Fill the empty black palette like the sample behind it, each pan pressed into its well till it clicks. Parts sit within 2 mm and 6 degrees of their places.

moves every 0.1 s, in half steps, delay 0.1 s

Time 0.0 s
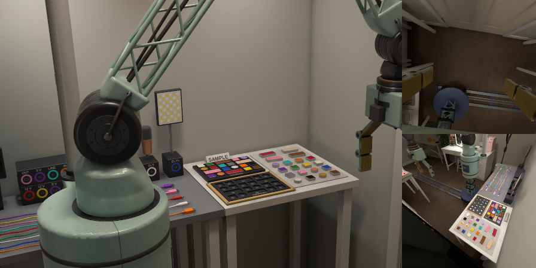C519 R611640550500600500538500407176e545457540

hold
B500505500
B500518500
B500532500
B501539500
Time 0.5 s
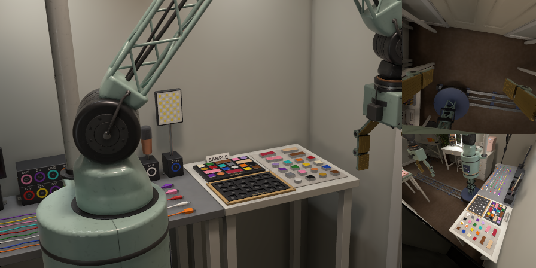C519 R609640554500600501538501407176e544457543

B501536500
B500523500
hold
hold
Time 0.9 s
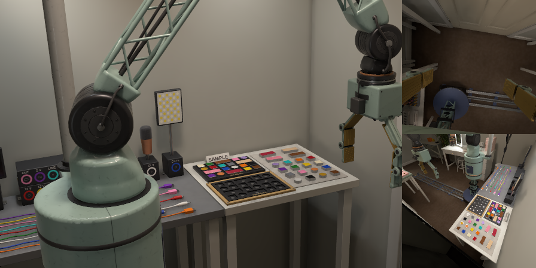C519 R604639567500600499538499407176e539457557

hold
hold
hold
R500504516500500500460
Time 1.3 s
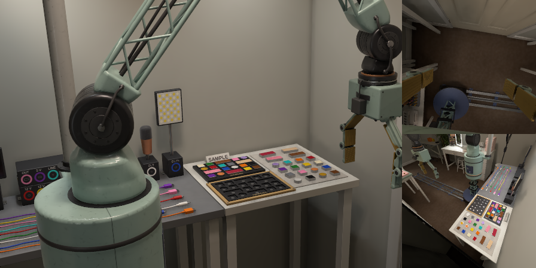C519 R604640566500600500538500407176e539457556

R502506535500500500460
R505512558500500500460
R505514573500500500460
R507518590500500500460
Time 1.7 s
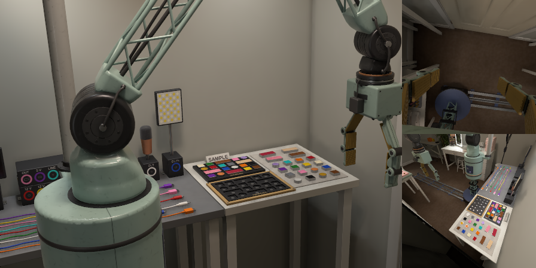C519 R605641575500600500538500407145e540459561

R508520599500500500460
R508522602501500498460
R507522603503500500460
R509520604504500498460
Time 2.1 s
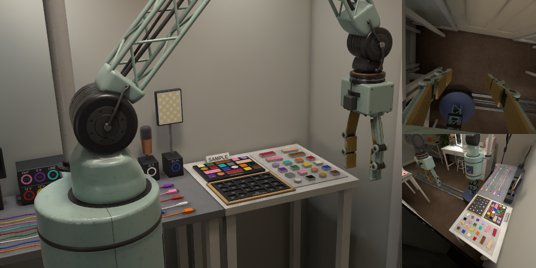C519 R607646596500600498537498407087e543464574

R507522603504500498460
R508522602
R508524602
R509524604
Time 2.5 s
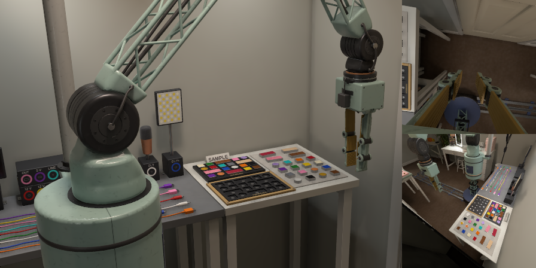C519 R609650619500600498537498407040e545470588

R507524603
R510524603
R510526603503502500500
R508526602
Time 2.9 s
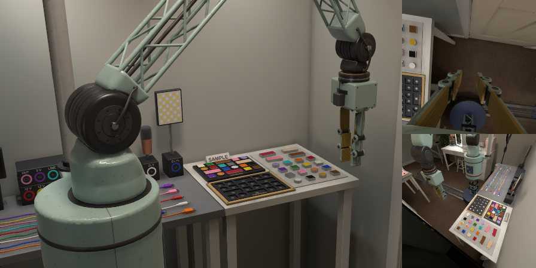C519 R611656641500600498537498407040e547478602

R508526602
R508528602
R508528602
R508530602
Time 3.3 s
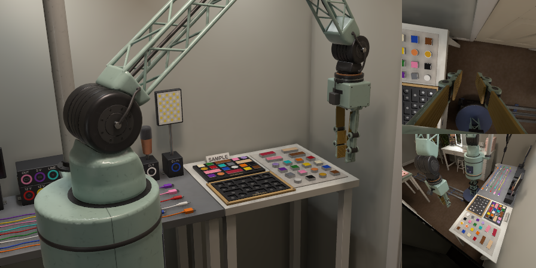C519 R612661663499600498536498407040e548489616

R508530602
R510532600
R508536599
R509538597
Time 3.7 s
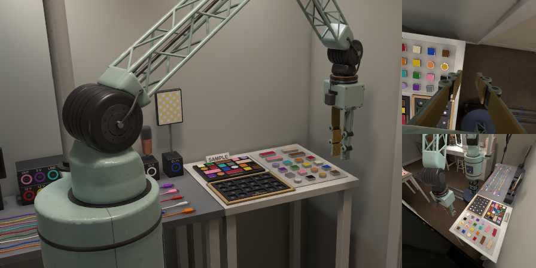C519 R614668685499600498536498407040e549501629

R509542594
R507542580
R507540565
R506534543
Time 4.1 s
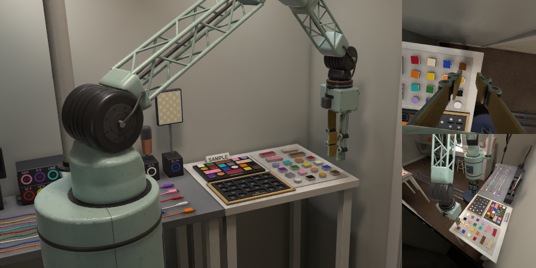C519 R615677703499600497537498407040e549516641

R504528527505502497500
R502520510
R503512503504500498500
R503506500
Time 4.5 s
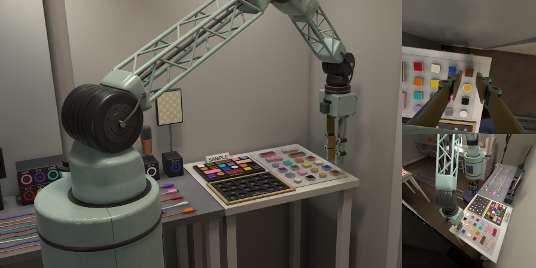C519 R616682708500600499536499407040e550523646

hold
hold
hold
hold
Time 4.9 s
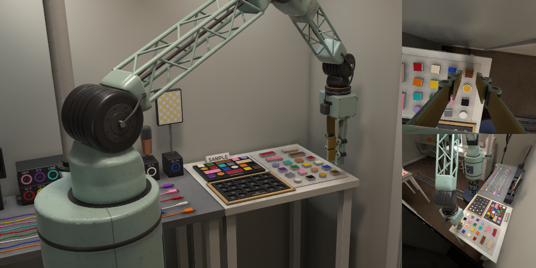C519 R616682709500600500536500407040e550523645

R498526499
R498550499
R500552500
R500532500
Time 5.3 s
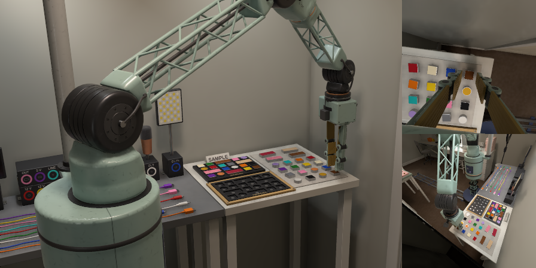C519 R616689708500600500536500407040e551526646

R500514500
R500508500
R500502500
R500500500500500500478
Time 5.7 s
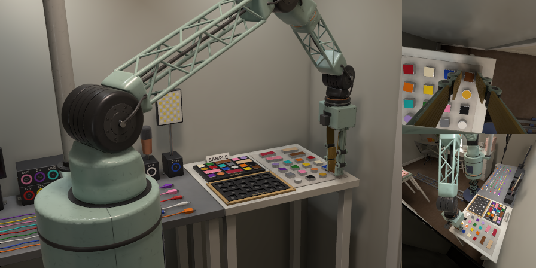C519 R616692708500600500536500407040e552530647

hold
hold
hold
hold
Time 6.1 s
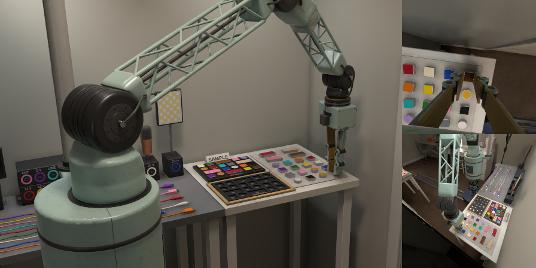C519 R616692708500600500536500407027e552530647

hold
hold
R500488500
R498476499
R488470493
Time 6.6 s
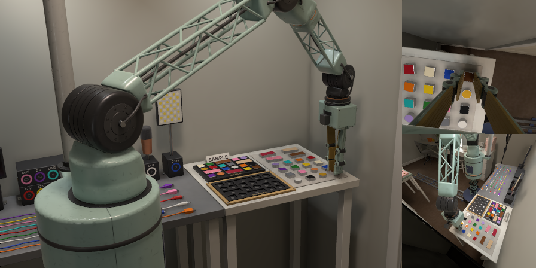C519 R616691708500600500536500407027e552529647

R474476487
R455484479
R438488471499498502500
R420494462
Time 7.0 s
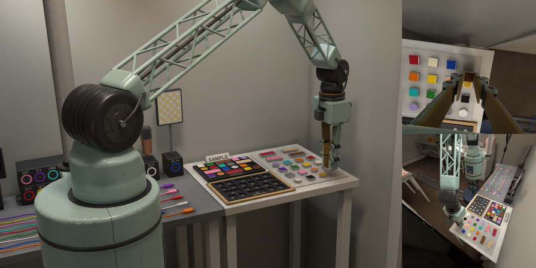C519 R609686705501600501536500407027e549521645

R410496456
R405498455
R404500454
R404500454
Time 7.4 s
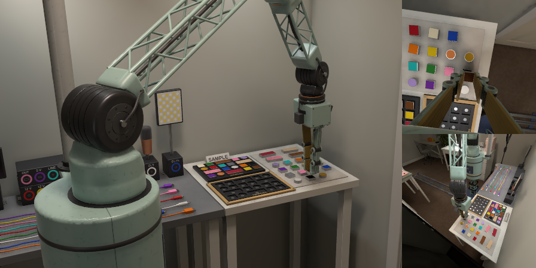C519 R590686696502600501537501407027e541508644

R407500456
R416502461
R432504466
R449506474
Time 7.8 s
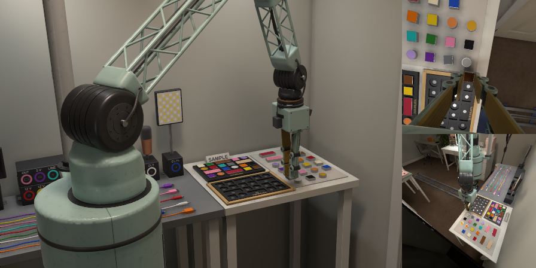C519 R570686687502600501537500407027e533498644

R463506483
R478506490
R489506494
R495504496
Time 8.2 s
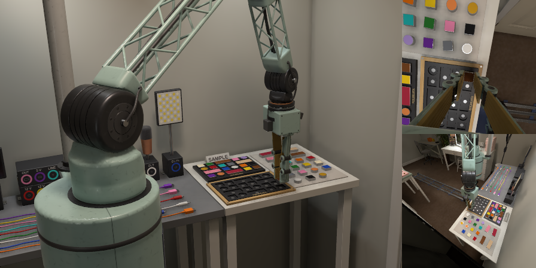C519 R563687683500600500537500407027e530496644

hold
hold
hold
R502512501
R500522500
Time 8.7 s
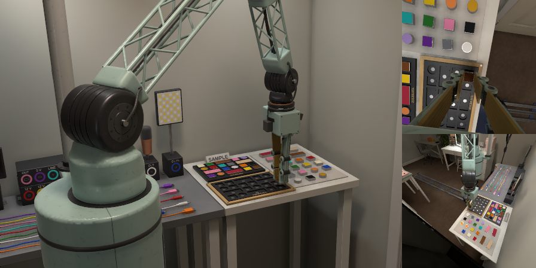C519 R563688683500600500537500407027e530497644

R499524502
R499520502
R500524500501500498500
R500530500
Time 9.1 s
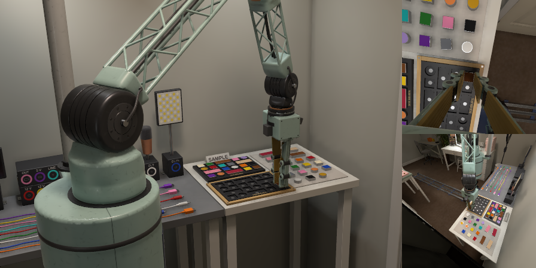C519 R563692683500600500537500407027e531500646

R500530500
hold
hold
R500514500
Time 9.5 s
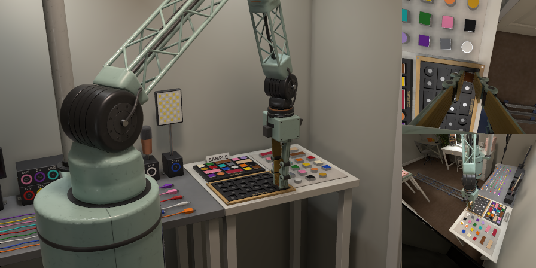C519 R563692683500600500537500407027e531500647

R500504500500500500510
R500500500500500500507
hold
hold
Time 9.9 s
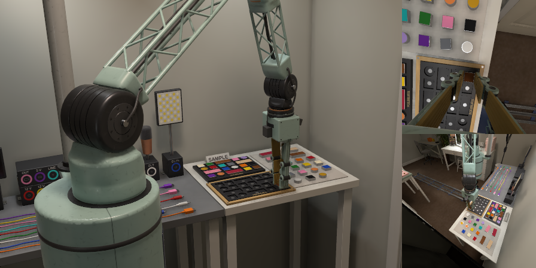C519 R563693683500600500537500407034e531500646

R500498500
R500488500
R502476501500500500506
R503472512500502500500
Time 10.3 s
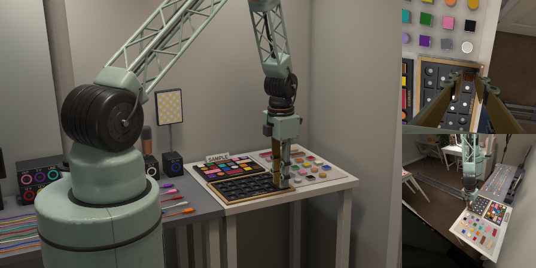C519 R563691683500600500537500407034e531500646

R507476526
R511484547499502502500
R516488567
R519498585500502500500
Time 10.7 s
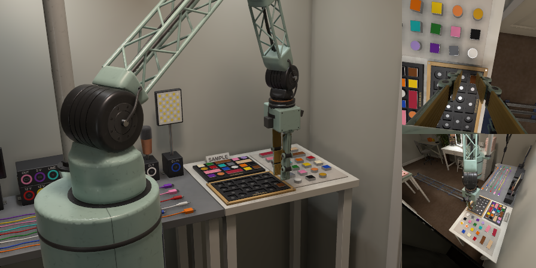C519 R565686691500600500535500406040e529498646

R521500596
R524502601501502498500
R524502601
R524502601504502498500
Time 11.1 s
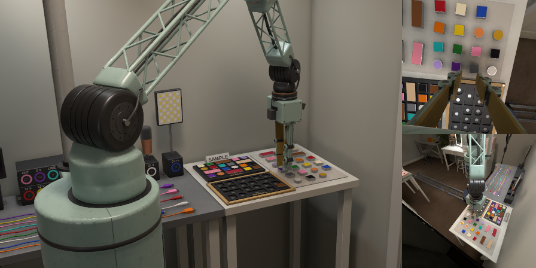C519 R570686711499600498534499406040e527506654

R524502601504504498500
R524502601
R524502601
R524502601504502498500
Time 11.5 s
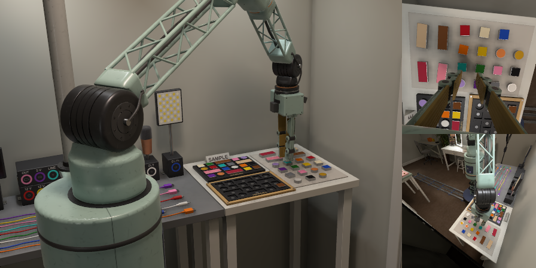C519 R575686733499600498532498405040e527519663

R526502602
R524504601505502497500
R522504600505502497500
R521504589
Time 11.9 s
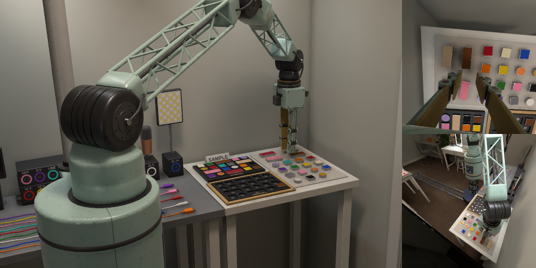C519 R580685754499600498531498405040e527536671

R521508576506502499500
R515508558507502498500
R510512542505502497500
R506510525
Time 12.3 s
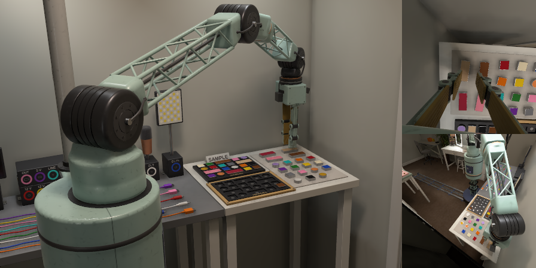C519 R584686769499600498529499404040e527555677

R505510517
R504506508
hold
hold
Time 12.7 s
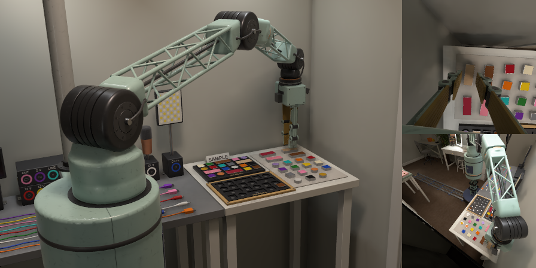C519 R584688772500600499529499404040e527561679

hold
R500514500
R500528500
R500526500
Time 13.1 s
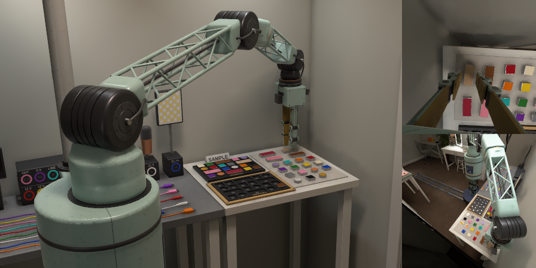C519 R584690772500600500529500404040e527561678

R500512500
hold
R500502500500500500478
hold
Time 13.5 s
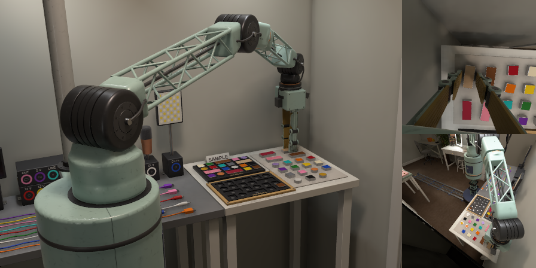C519 R584693772500600500529500404040e527563679

hold
hold
hold
hold
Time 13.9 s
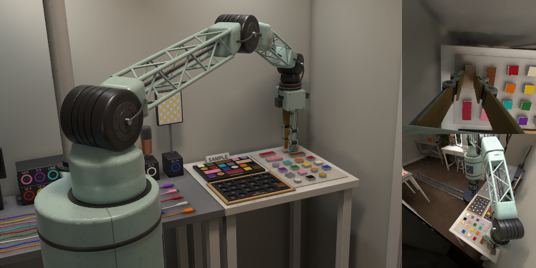C519 R584693772500600500529500404027e527563679

R500496500
R500486500
R500476497
R494472488
